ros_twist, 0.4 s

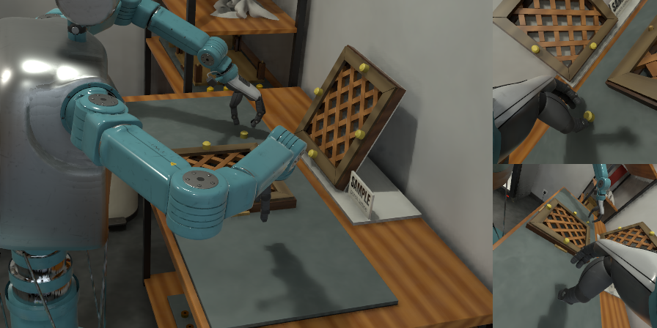R 435 -268 135, 0 0 -100, 35 94 0, 60, tips 15 9 124, 24 84 125, 6 84 125. L 626 265 64, 0 0 -100, -94 34 0, 32, tips 15 -23 125, 24 -70 125, 6 -70 126. Base. Camera -177 -1454 965, 38 79 -48, 92 -39 8

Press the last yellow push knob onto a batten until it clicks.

right_twist: {linear: {x: 0.000, y: 0.000, z: 0.000}, angular: {x: 0.00, y: 0.00, z: 0.00}}
right_gripper: {position: 0.060}
right_thumb: {thumb_x: 0.000, thumb_y: 0.000, thumb_z: 0.000}
right_index: {index_x: 0.000, index_y: 0.000, index_z: 0.000}
right_middle: {middle_x: 0.000, middle_y: 0.000, middle_z: 0.000}
left_twist: {linear: {x: 0.000, y: 0.001, z: -0.009}, angular: {x: 0.00, y: 0.00, z: 0.00}}
left_gripper: {position: 0.032}
left_thumb: {thumb_x: 0.000, thumb_y: 0.000, thumb_z: 0.000}
left_index: {index_x: 0.000, index_y: 0.000, index_z: 0.000}
left_middle: {middle_x: 0.000, middle_y: 0.000, middle_z: 0.000}
cmd_vel: {linear: {x: 0.000, y: 0.000}, angular: {z: 0.000}}
